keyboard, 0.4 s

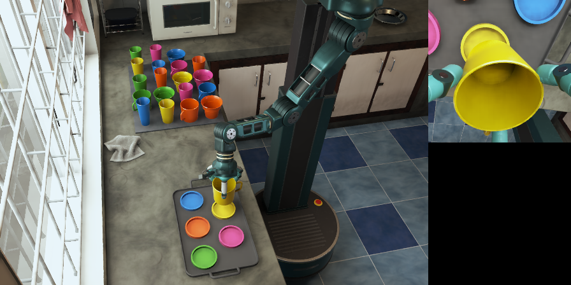R 55 1216 1039, 1 99 17, 2 -17 99, 83, tips 0 -50 152, 43 25 152, -43 25 152. Base. Camera 1375, 1 69 72, 100 -1 0

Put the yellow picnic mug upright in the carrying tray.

> d1 f30 x15
